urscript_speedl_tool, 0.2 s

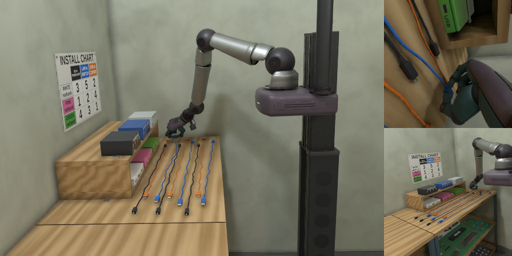R -112 470 1842, -5 82 57, -100 0 -9, 3, tips 18 34 106, 18 59 108, 7 44 64, -10 41 57, -22 41 52. Base. Camera 496, -1 22 97, 100 5 0

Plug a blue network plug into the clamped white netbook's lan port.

speedl(in_tool([0.109, 0.003, -0.139, -0.34, 0.01, -0.48]), a=5)
rq_move(255)
set_thumb([0.000, 0.000, 0.000])
set_index([0.000, 0.000, 0.000])
set_middle([0.000, 0.000, 0.000])
set_ring([0.000, 0.000, 0.000])
set_little([0.000, 0.000, 0.000])
set_base([0.000, 0.000, 0.00])
